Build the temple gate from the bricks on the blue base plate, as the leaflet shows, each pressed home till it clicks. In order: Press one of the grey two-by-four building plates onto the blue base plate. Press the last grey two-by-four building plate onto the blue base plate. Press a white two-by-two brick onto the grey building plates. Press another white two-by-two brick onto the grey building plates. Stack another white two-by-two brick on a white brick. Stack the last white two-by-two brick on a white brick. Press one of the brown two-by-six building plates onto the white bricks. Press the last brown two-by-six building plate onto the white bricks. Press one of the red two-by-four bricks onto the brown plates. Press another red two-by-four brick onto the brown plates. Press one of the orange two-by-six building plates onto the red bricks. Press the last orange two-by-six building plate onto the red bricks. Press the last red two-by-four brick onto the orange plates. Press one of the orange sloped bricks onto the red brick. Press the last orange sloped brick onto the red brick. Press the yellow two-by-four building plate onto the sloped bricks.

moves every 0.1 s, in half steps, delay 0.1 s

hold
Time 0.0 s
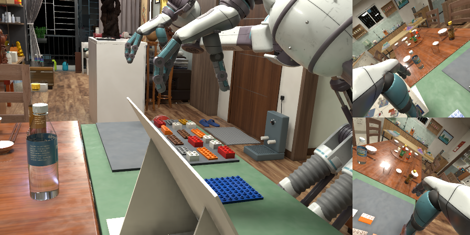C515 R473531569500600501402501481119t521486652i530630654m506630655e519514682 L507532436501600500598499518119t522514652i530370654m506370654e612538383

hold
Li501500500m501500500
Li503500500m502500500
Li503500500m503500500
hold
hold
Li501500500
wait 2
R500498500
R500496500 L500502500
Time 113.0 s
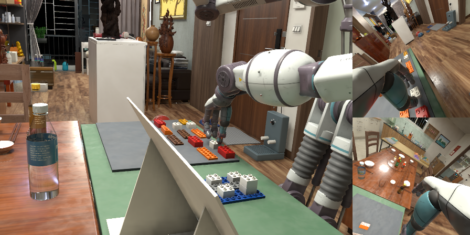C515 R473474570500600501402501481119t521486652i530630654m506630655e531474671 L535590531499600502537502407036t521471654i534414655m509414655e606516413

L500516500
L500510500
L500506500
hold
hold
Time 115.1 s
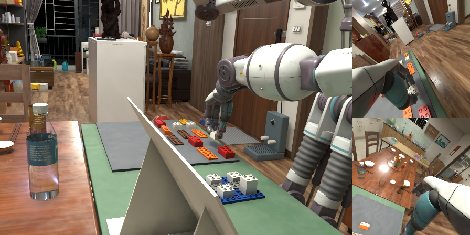C515 R473474570500600501402500481119t521486652i530630654m506630655e531474671 L535584529499600502536502407026t522464653i533418654m509419654e606512410

L509482398
L509490390
L511492391
L509492390
L509494390500498500500
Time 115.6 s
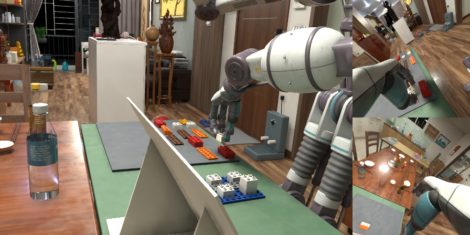C515 R473474569500600501402501481119t521486652i530630654m506630655e531474671 L538580503499600502536502407026t522464653i533418654m509419654e619497397

L509496390
L511496394
L509498401
L508506411
L506518432e518478490
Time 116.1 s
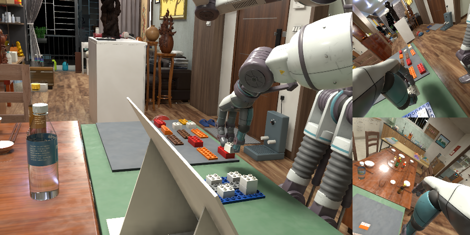C515 R473474570500600501402500481119t521486652i530630654m506630655e531474671 L540578475499600502537503407026t522464653i533418654m509419654e633484388

L503530452
L502538476
L499538493499500499500
L500530500
L501518501
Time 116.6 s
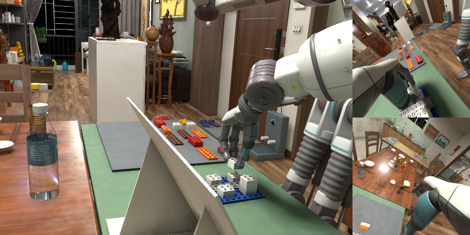C515 R473474570500600501402500481119t521486652i530630654m506630655e531474671 L541586464499600502537502407026t522464653i533418654m509419654e636483388

L501508499
Lt502471490
hold
hold
L499502499501504499500
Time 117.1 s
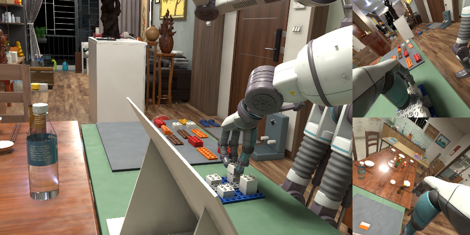C515 R473474570500600501402501481119t521486652i530630654m506630655e531474671 L541588464499600502537502407026t521464653i533418654m509419654e635484388

L500502497501508499500
L500502497501506499500
L500502500
L500504500
L501506501
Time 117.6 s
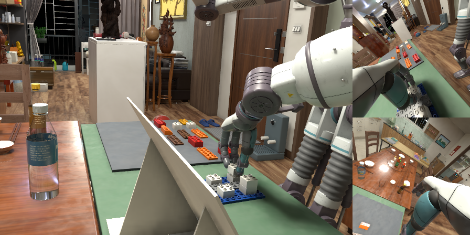C515 R473474570500600501402501481119t521486652i530630654m506630655e531474671 L541589464501600503534502406026t521464653i533418654m509419654e634485388

L500508500
L500512500
L500514500
L500518500
L500518500
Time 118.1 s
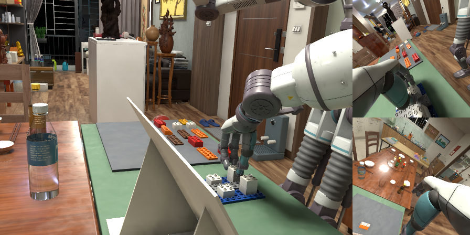C515 R473474570500600501402501481119t521486652i530630654m506630655e531474671 L541590464500600503534502406025t521464653i533418654m509419654e634486389

L500518500
hold
hold
L501510499
L501504499
L500502500
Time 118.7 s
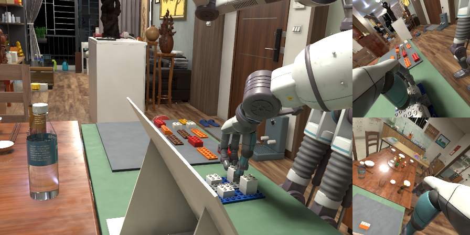C515 R473475570500600501402501481119t521486652i530630654m506630655e531474671 L542590464500600502534502406025t521464653i533418654m509419654e634486389

hold
hold
hold
Lt502477493i499511497m499511496
L500502500t501492498i500504499m500504499
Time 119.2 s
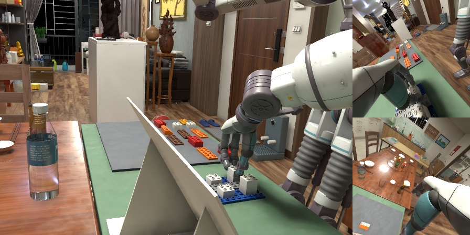C515 R473474570500600501402500481119t521486652i530630654m506630655e531474671 L542590464501600502534502406026t521465653i533418654m509419654e634486389

L500500500t500501500i500499500m500499500
L500498500
L501492499i500499500m500499500
L500482500t500500499i500499500
L499464504t500502500i500497500m500497500
L494452514t500503500
L486458540m500498500
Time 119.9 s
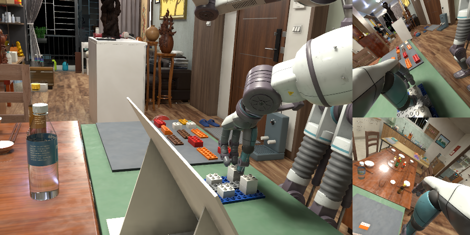C515 R473474570500600501402500481119t521486652i530630654m506630655e531474671 L541586465500600502534502406031t521467653i533415654m509416654e635484388

L478472569i500501500e462512510
L470486595500502500500i500501500
L463494604
L464502611500502500500i500499500
L463502610
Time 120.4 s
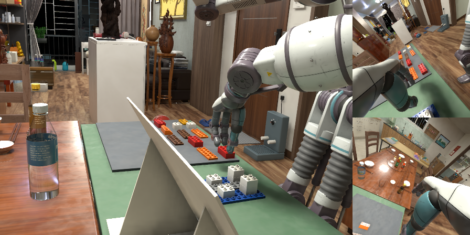C515 R473474570500600501402501481119t521486652i530630654m506630655e531474671 L535580483500600502533502406035t521470653i533415654m509414654e625489391

L463500610501502501500e425548546
L464502611501502501500e423546550
L464502611e425546555
L464502611
L463500610499502501500
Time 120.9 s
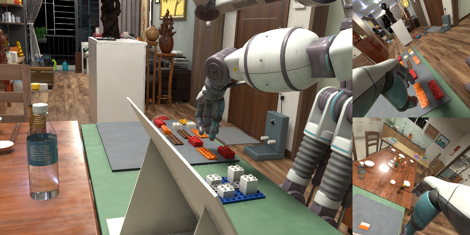C515 R473474570500600501402501481119t521486652i530630654m506630655e531474670 L525580512501600502532502405035t521470653i533414654m509414654e605502404

L463502610
L464502611501502501500
L464502611501502501500
L463500610e430528580
L463500610500502503500e432522584
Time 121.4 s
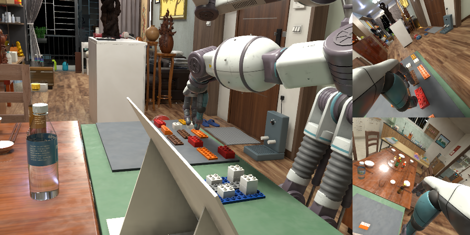C515 R473474570500600501402501481119t521486652i530630654m506630655e531474670 L516581541501600502530502405035t521470653i533414654m509414654e586513423

L463502610e437522587
L465502610
L467504606500502500500
L467504600
L470512586
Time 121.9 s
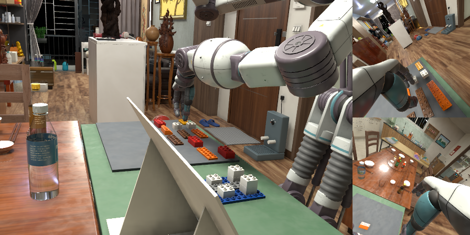C515 R473474570500600501402501481119t521486652i530630654m506630655e531474671 L506581569501600502529501404035t521470653i533414654m509414654e569519446

L478520569500500503500
L487526544
L493528521
L497524506
L500516500
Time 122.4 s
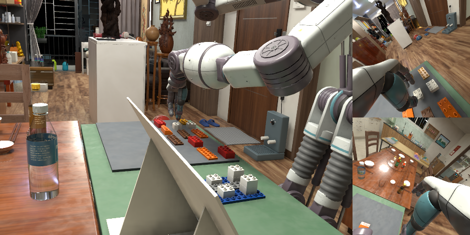C515 R473474570500600501402501481119t521486652i530630654m506630655e531474671 L501586585500600501528501404035t521470653i533414654m509414654e563522462

L500506500
L500502500
hold
hold
L504502499
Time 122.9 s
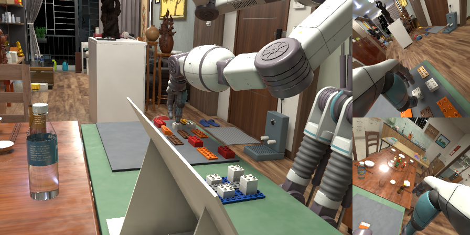C515 R473474570500600501402501481119t521486652i530630654m506630655e531474671 L501588585500600502528502404035t521470653i533414654m509414654e564523462

L506502497
L506506497
L501510499
L500520500
L500522500
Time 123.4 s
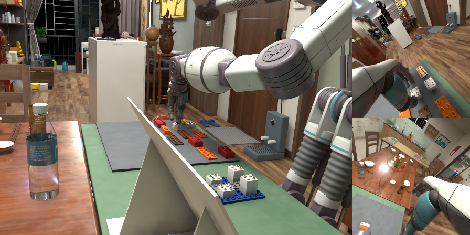C515 R473474570500600501402501481119t521486652i530630654m506630655e531474671 L502590585500600502528502404035t521470653i533414654m509414654e565523462

L500522500
L500516500
L500510500
L500506500
hold
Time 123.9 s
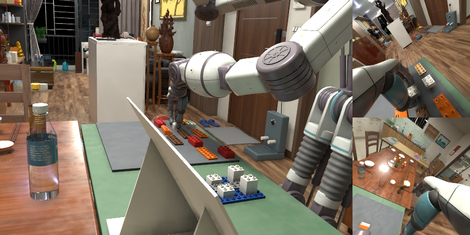C515 R473474570500600501402501481119t521486652i530630654m506630655e531474671 L501594585500600502528502404035t521470653i533414654m509414654e566525463

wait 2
Lt500499500i500501500m500501500
Lt500496500i500504500m500505500
hold
Lt500496500i500504500m500505500
Lt500501500i500505500m500499500
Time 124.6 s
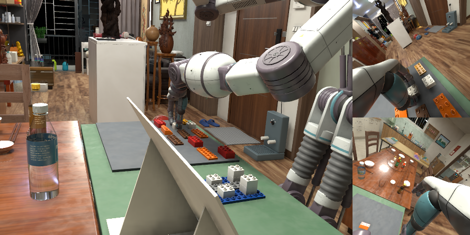C515 R473474570500600501402501481119t521486652i530630654m506630655e531474671 L501594585500600502528502404030t521467653i533417655m509418655e566525463

Lt500496499i500502499m500502499
Lt501484496i499506498m500507497
Lt503472492i499510497m499513496
Lt503470490i498513496m499514494
L500492500i498514496m499515495
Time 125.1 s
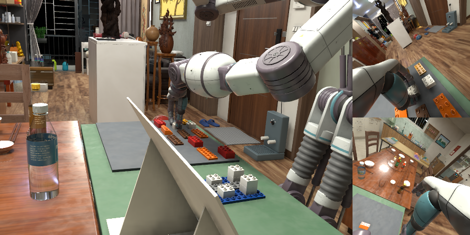C515 R473474570500600501402501481119t521486652i530630654m506630655e531474671 L501594585500600502528502404026t521465653i534418654m509419654e566525463

L500480500i498515496m499515494e492488491
L501462499t503472491
L503452494
L506452472
L512460446
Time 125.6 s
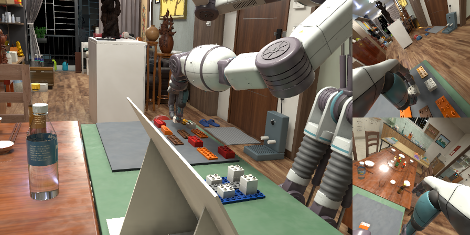C515 R473474570500600501402501481119t521486652i530630654m506630655e531474671 L502586584499600502528502404026t521465653i533419654m509419654e564522461

L518476418
L520486401
L522494391501498499500
L523496393e550476411
L523498393499498499500e550472414
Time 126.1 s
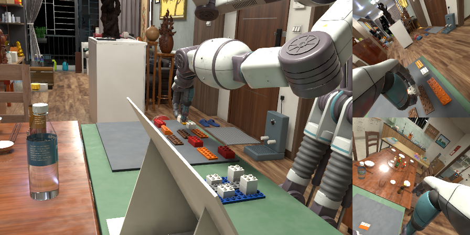C515 R473474569500600501402501481119t521486652i530630654m506630655e531474671 L507581561499600502529502404026t521465653i533419654m509419654e572518442

L522496391499498499500e551470418
L525498391e557472421
L522496391499498499500e558468425
L522496391e560466430
L523498390499498499500e561464431
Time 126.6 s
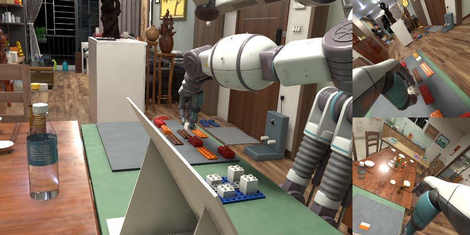C515 R473474570500600501402500481119t521486652i530630654m506630655e531474671 L513580533499600502531502405026t521465653i533419654m509419654e587511421

L525500391500496497500e563464435
L523498393e563462441
L522496394e564460445
L523496393500498500500e563458449
L522498391
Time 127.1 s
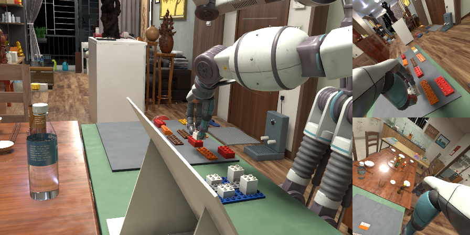C515 R473474570500600501402500481119t521486652i530630654m506630655e531474671 L519579504499600502533502406026t521465653i533419654m509419654e603501404

L523498390499498499500
L525496391500498497500
L523496393
L523498393500498500500
L522498391499496499500
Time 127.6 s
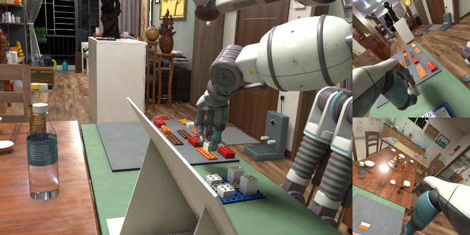C515 R473474570500600501402501481119t521486652i530630654m506630655e531474671 L525578476500600502534502406026t521465653i533419654m509419654e620491393

L523498393e548458475
L522500397e543460478
L520508407500498500500
L517514421
L510526445
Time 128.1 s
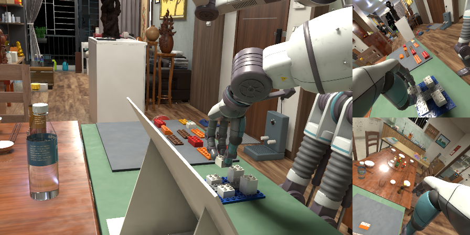C515 R473475570500600501402501481119t521486652i530630654m506630655e531474671 L531579450500600502537502407026t521465653i533419654m509419654e633481387

L504538468
L503542489
L499534496
L500520500
L500512500
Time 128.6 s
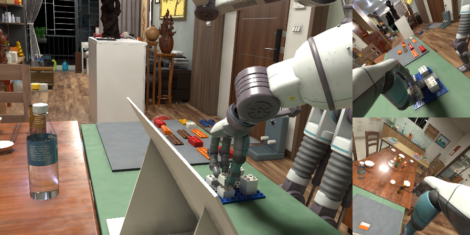C515 R473474570500600501402501481119t521486652i530630654m506630655e531474671 L532587444500600502537502407026t521465653i533419654m509419654e634484388

hold
hold
hold
L500500500500502500500
L503502500500506500500
Lt502472491
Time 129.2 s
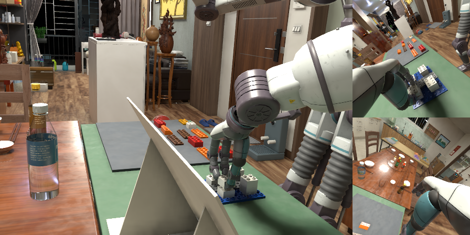C515 R473474570500600501402501481119t521486652i530630654m506630655e531474671 L532588444500600502536502407026t521465653i533419654m509419654e634485388

L500502500
L499502499
L500506500
L500508500
L500510500
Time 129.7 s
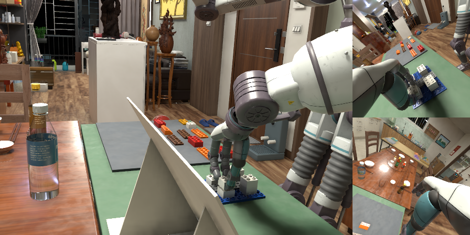C515 R473474570500600501402501481119t521486652i530630654m506630655e531474671 L532589443500600502534502406026t521465653i533419654m509419654e633485389

L500514500
L500518500
L500520500
L501516499
L501518499t503471490
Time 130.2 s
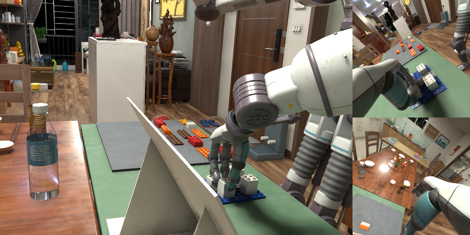C515 R473474570500600501402500481119t521486652i530630654m506630655e531474671 L532590444500600502534502406025t521465653i533419654m509419654e633486389

hold
L500510500
L500504500
L500502500
hold
hold
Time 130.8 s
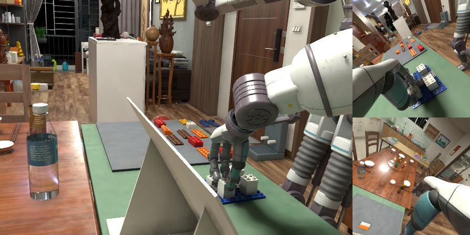C515 R473475570500600501402501481119t521486652i530630654m506630655e531474671 L532590444500600502534502406025t521465653i533419654m509419654e633486389

hold
Lt502478493i499510497m500511496
L501502499t501492498i500504499m500504499
L501500499t500501500i500499500m499500500
L501498499m500499500
L500492500i500499500
L500482500t500500499i500499500m500499500
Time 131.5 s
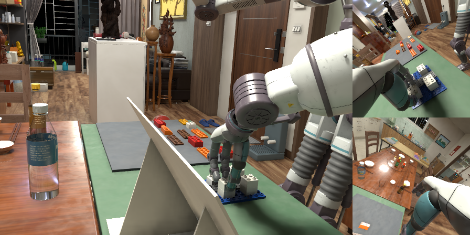C515 R473474570500600501402501481119t521486652i530630654m506630655e531474671 L532590444500600502534502406029t521467653i533418654m508418654e633486389

L500466503t500502500i500497500m500497500
L499456513t500503500m500497499e503474492
L495458541m500498500
L492470569m500499500
L489486595
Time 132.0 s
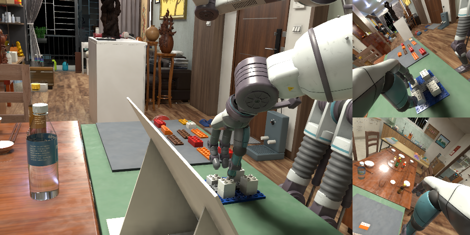C515 R473474569500600501402500481119t521486652i530630654m506630655e531474671 L532581447499600502534502406035t521470653i533414655m509415654e634482387

L487496606
L487500614
L487500614501502501500e452532522
L487500614e446532525
L487502614m500499500
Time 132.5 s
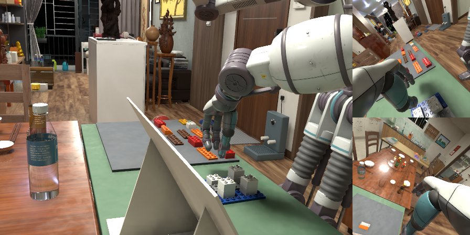C515 R473474570500600501402501481119t521486652i530630654m506630655e531474671 L529580474500600502534502406036t521470653i533414655m509414654e624489392

L488504616
L487502614
L487500612
L488502613500502500500e439540546
L488502613e436540552
